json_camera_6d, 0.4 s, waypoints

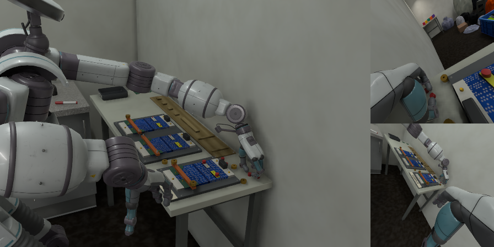R -101 234 982, -2 90 43, 51 -36 78, 119, tips 21 -14 152, 30 130 154, 6 130 155. L 268 206 1533, 4 90 43, -55 -34 76, 10, tips 24 -37 133, 26 -80 135, 8 -54 93. Base. Camera 824, 2 -91 -42
{"right": {"position": [-0.101, 0.234, 0.982], "rotation": [-0.860, -0.234, 0.453, 0.509, -0.358, 0.783], "gripper": 0.119, "thumb": [0.021, -0.014, 0.152], "index": [0.030, 0.130, 0.154], "middle": [0.006, 0.130, 0.155]}, "left": {"position": [0.268, 0.206, 1.533], "rotation": [-0.833, 0.271, -0.483, -0.552, -0.336, 0.763], "gripper": 0.010, "thumb": [0.024, -0.037, 0.133], "index": [0.026, -0.080, 0.135], "middle": [0.008, -0.054, 0.093]}, "base": [0.000, 0.000, 0.000]}

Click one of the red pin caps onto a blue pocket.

{"right": {"position": [-0.101, 0.234, 0.982], "rotation": [-0.860, -0.234, 0.453, 0.509, -0.358, 0.783], "gripper": 0.119, "thumb": [0.021, -0.014, 0.152], "index": [0.030, 0.130, 0.154], "middle": [0.006, 0.130, 0.155]}, "left": {"position": [0.268, 0.212, 1.535], "rotation": [-0.833, 0.271, -0.482, -0.551, -0.338, 0.763], "gripper": 0.010, "thumb": [0.025, -0.036, 0.133], "index": [0.026, -0.080, 0.135], "middle": [0.008, -0.055, 0.092]}, "base": [0.000, 0.000, 0.000]}
